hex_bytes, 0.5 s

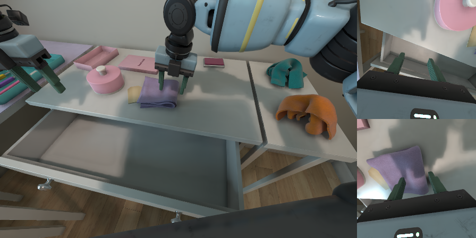R -23 287 356, -16 99 2, 98 17 -11, 60. L -357 227 286, -1 100 -1, 100 1 -6, 60. Base. Head -8 52. Camera 1146, 0 79 61, 100 0 0

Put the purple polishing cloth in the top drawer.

80081789E80080080073980080080080080080073F800800800800800
